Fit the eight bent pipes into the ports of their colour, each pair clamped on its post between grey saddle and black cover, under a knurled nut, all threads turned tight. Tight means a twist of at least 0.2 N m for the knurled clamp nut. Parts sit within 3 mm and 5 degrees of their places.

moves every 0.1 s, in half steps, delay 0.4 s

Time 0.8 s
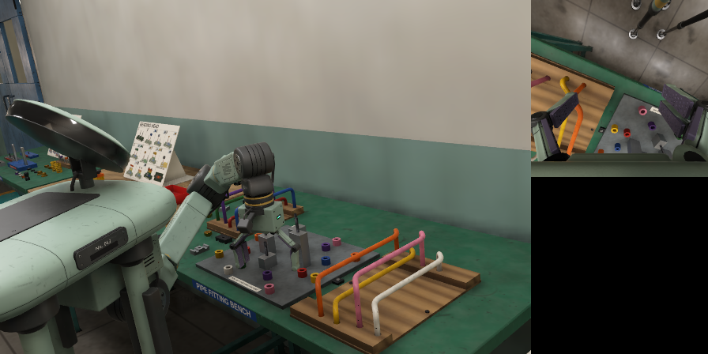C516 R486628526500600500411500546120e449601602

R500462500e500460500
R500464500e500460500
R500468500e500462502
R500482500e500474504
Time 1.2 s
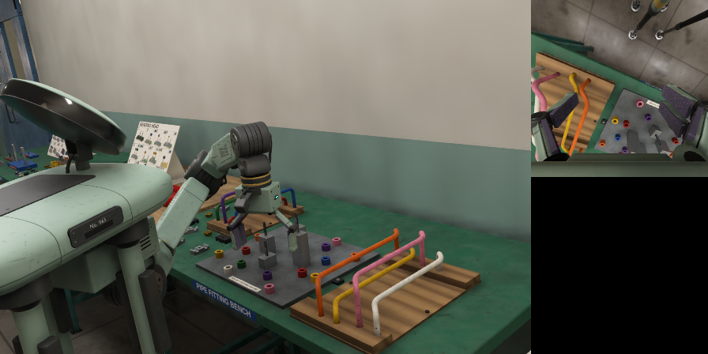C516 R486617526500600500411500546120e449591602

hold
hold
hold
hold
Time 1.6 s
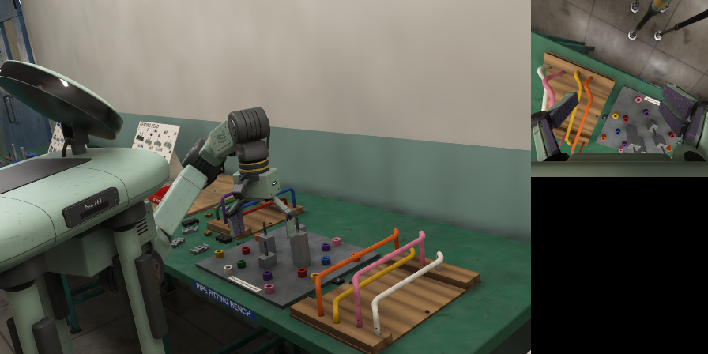C516 R486610526500600500411500546120e449582602

R500498500
B501502498
B504506495
B509512491
B513517487
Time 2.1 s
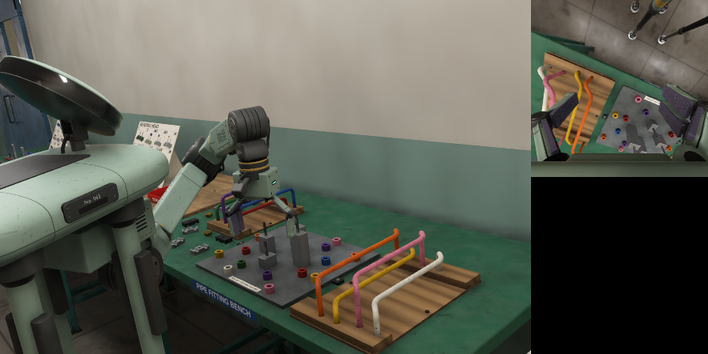C516 R486610526500600500411500546120e449581602

B517522483
B519527479
B523531476
B525534474
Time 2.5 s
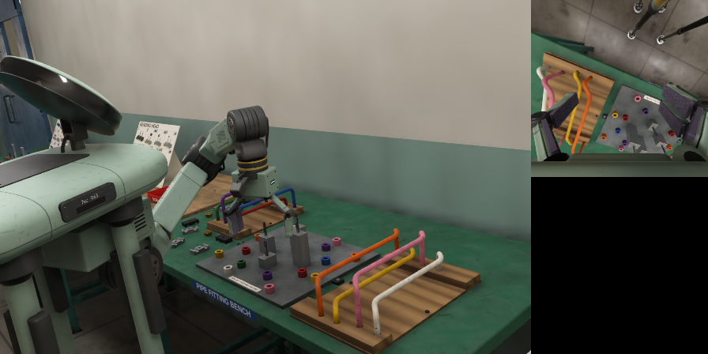C516 R485610528500600500412500547120e449581604

B528537471
B530540468
B532542466
B533544465
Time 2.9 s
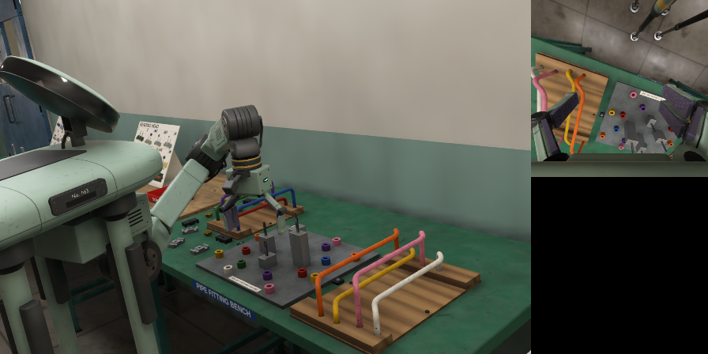C516 R481610534500600500415500553120e450581611

B533544466
B533544466
B533543466
B533542466
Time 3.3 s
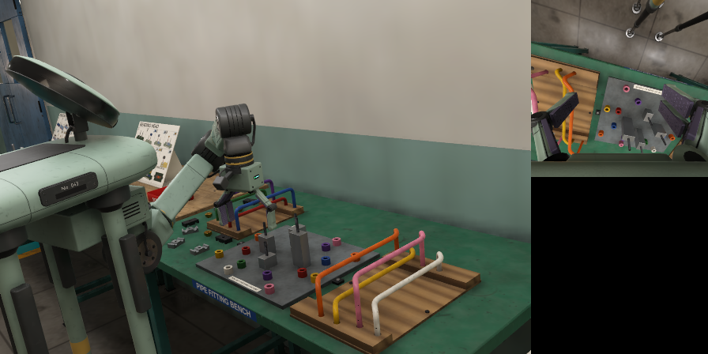C516 R477610544500600500420500560120e453581623

B531540468
B528537471
B525534473
B523531475
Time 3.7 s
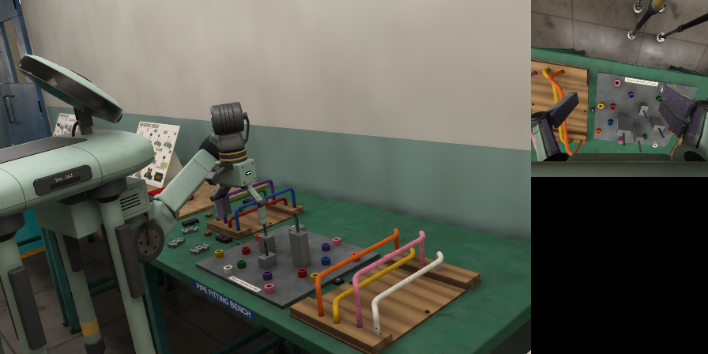C516 R473610555500600500427500568120e456581636

R500500500 B520527478
B517523483
B513518487
B509512491
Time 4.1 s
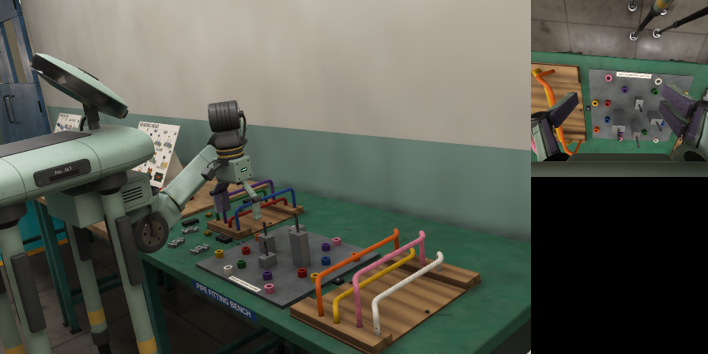C516 R470610565500600500433500574120e462581649

B505506494
hold
hold
hold
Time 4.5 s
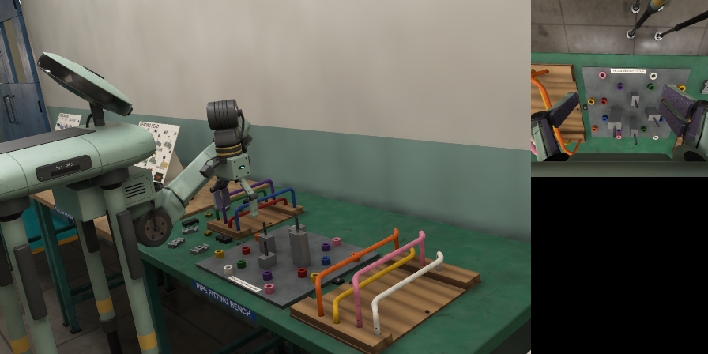C516 R469610570500600500436500577120e465581654

hold
R501496512500496500460
R504492526500492500460
R508494554500484500460
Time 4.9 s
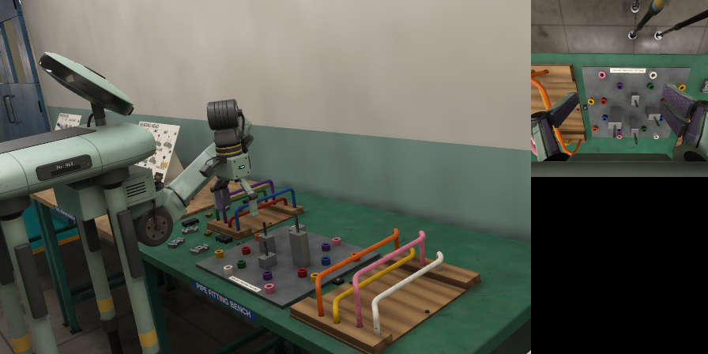C516 R469610570500600500437500577120e465581654

R510498579500476500460
R512504601500468500460
R510508612500466500460e418518588
R509510616502464500460e400508588
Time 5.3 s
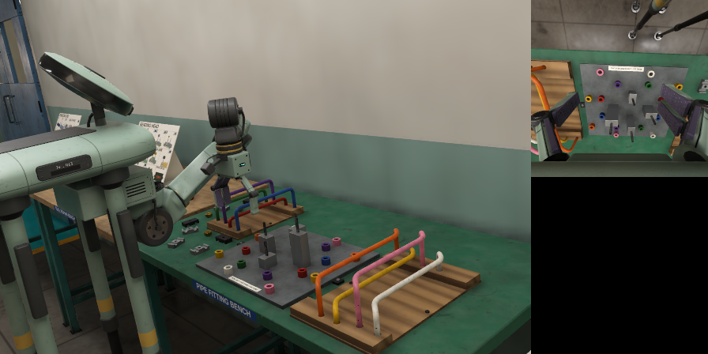C516 R470609573500600500434500575114e464581656

R507510614502464500460e385498577
R502512612502464502468e385502567
R500514612500464502500e390512556
R498512612500464500500e385506545
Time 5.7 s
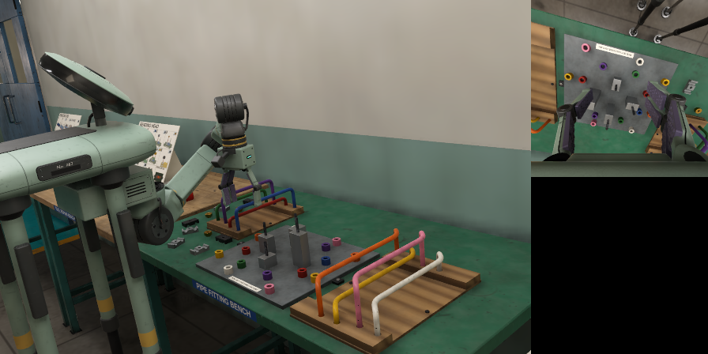C516 R472610595500600499419501558080e452586672

R497514617502462500500e382504535
R495514617502462500500e379492521
R492514613502464500500e395502514
R490512611502464500500e398496506
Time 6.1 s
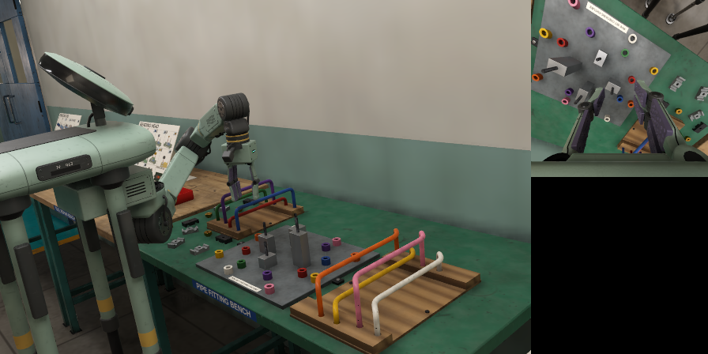C516 R472613621500600499405500532043e423588688

R486514613502464500500e404496497
R484512613502464500500e417502496
R480512614502462500500e432516499
R480514612502464500500e433502491
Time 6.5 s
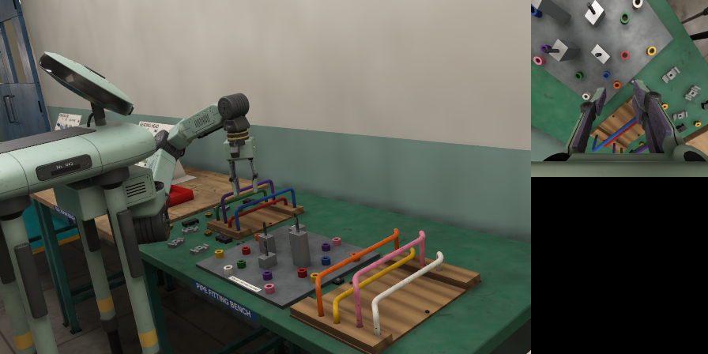C516 R470616644500600499400500506043e400588691

R476514612502462500500e433488483
R474512610502464500500e443492484
R472512608502464500500
R470514609502464500500
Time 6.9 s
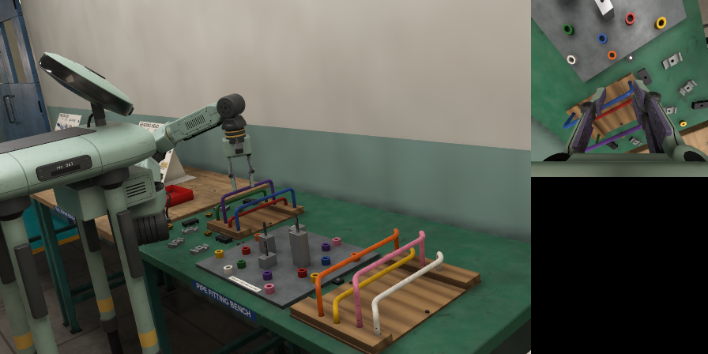C516 R466618665500600499401500483043e387589691

R468514607502464500500
R464514609502462500500
R462514609502462500500
R462516605502464500500
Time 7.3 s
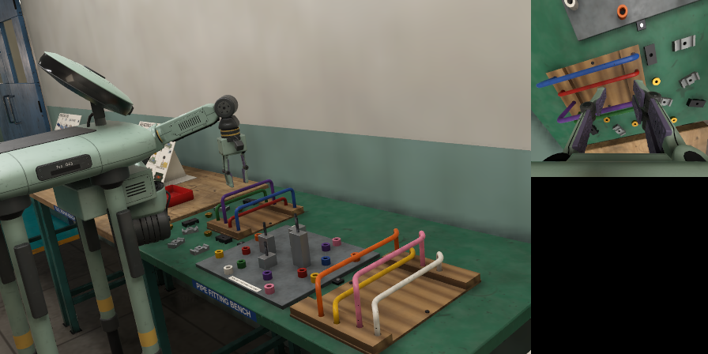C516 R460621688500600499409500458043e375589688

R460522603502466500500
R459530599502466500500
R457538597502466500500
R460548587502470502500
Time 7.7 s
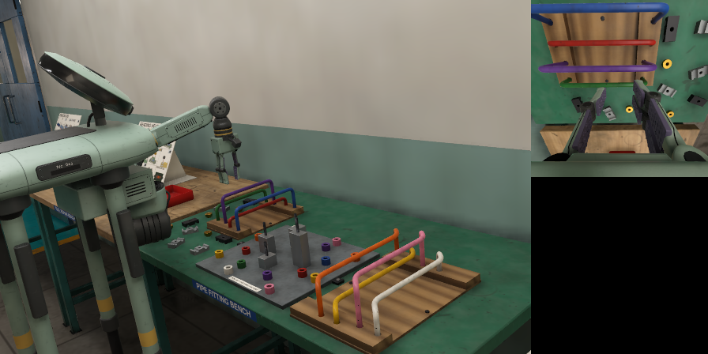C516 R452624710500600499423500436043e370592687

R464558579502472502500
R473570562502476500500
R479574546502482500500
R486572527502490500500
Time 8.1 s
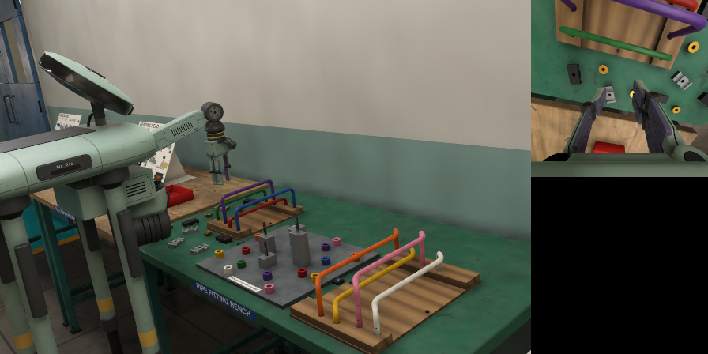C516 R441632732500600499443499418043e367597688

R493562515
R500542506
R500526502
R502512500
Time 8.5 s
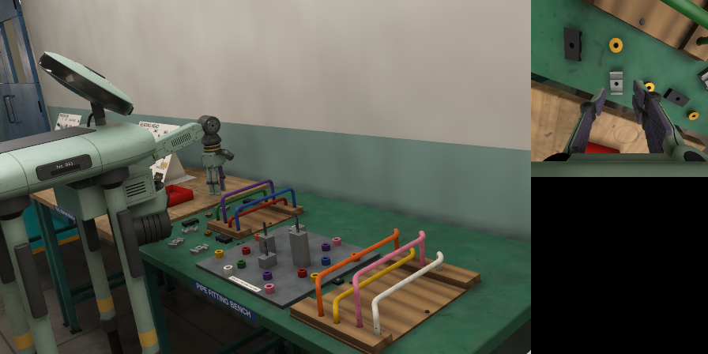C516 R436645742500600500454499411043e366602689

R500506500
hold
hold
R500506500
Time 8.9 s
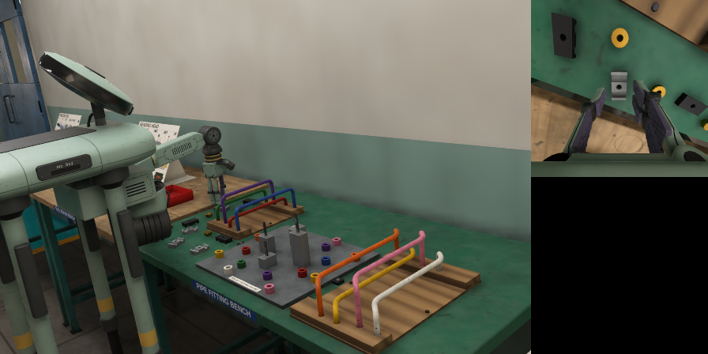C516 R436653743500600500455500411043e364607690

R502516500
R502526500
R502530500
R500526500
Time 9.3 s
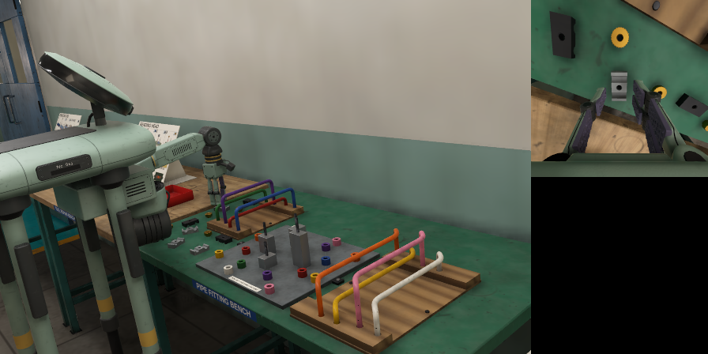C516 R436654743500600500455500411043e364607690

R500518500
hold
hold
R500500500500500500460
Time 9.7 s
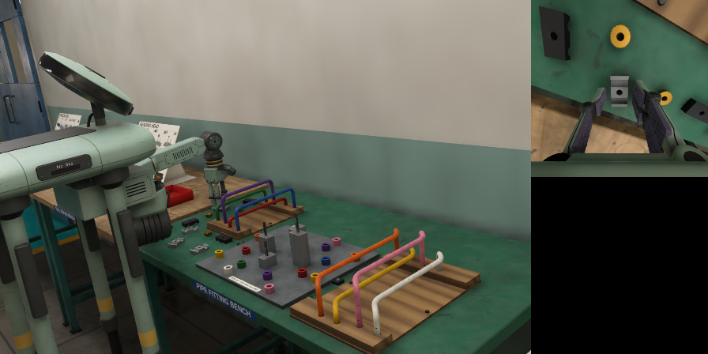C516 R436659743500600500454500411043e364609690

R500500500500500500460
R500500500500500500460
R500500500500500500461
hold
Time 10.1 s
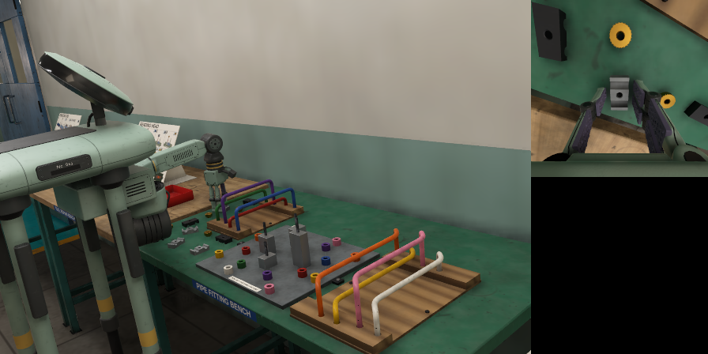C516 R436660743500600500455500411043e364611690

hold
hold
hold
hold
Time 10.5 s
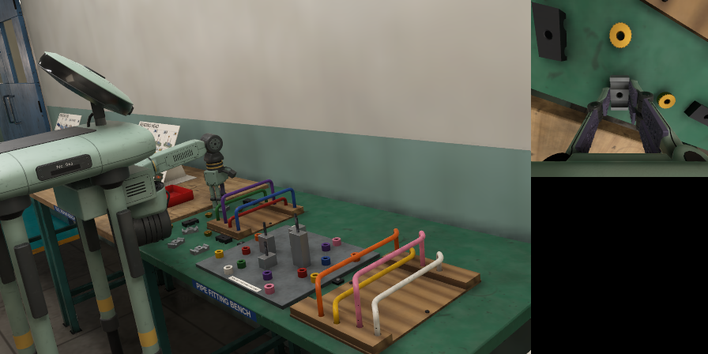C516 R436660743500600500455500411028e364611690

hold
R500486500
R500468498
R502438494
R503418488500498500500
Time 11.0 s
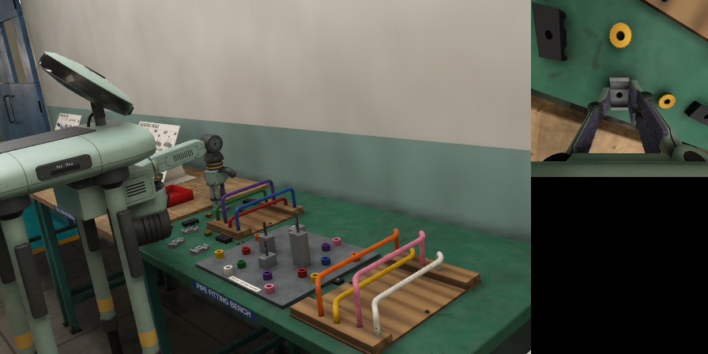C516 R436660743500600500455500411027e364611690

R508408477500494500500
R513410463498490500500
R516422447498488500500
R521432432500484500500
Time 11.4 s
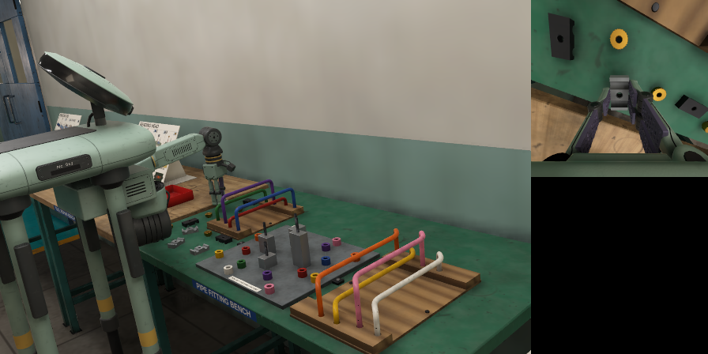C516 R436649742500600500455500411027e365605689

R526446416500480500500
R529460402498478500500
R530476393498476500500
R533484385498474500500
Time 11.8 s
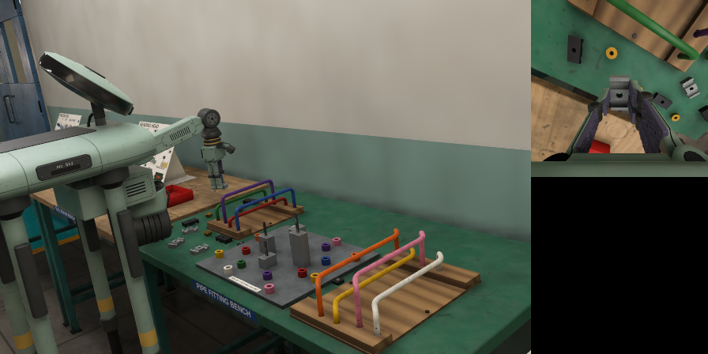C516 R439634734500600500461500408027e365598688

R533494385498474500500
R535500383498474500500e506482494
R534502387498474498500e512496503
R533500385498474498500e518490503
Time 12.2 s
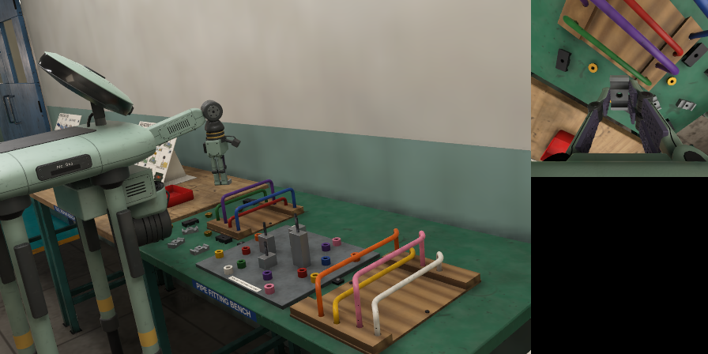C516 R445627714500600501477501403027e364590684

R533500385496474500500e529490508
R535500385498474500500e539492513
R537502383498472498500e545484509
R533502385498474498500e555486510
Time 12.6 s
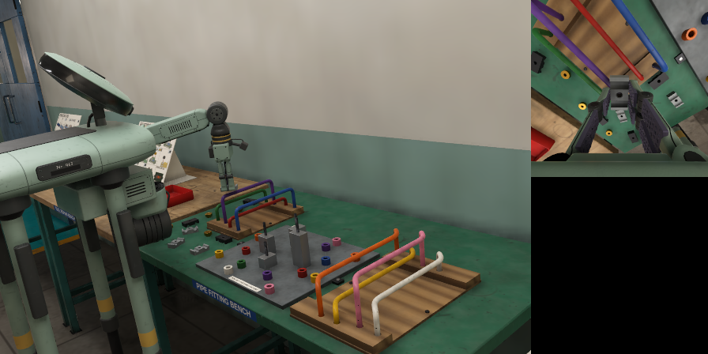C516 R453626690500600501495501400027e365586682

R533500383498474500500e570496519
R535500385498474500500e588510527
R535500385498474500500e598504521
R535500383498474498500e607504514
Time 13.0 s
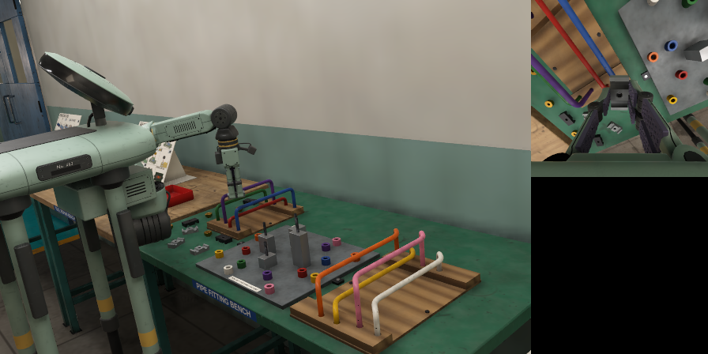C516 R461626663500600501517501401027e375582684

R533502385498474498500e617508507
R535504383498474498500e628510498
R535506385498474500500e629502484
R534508387498474500500e632506474
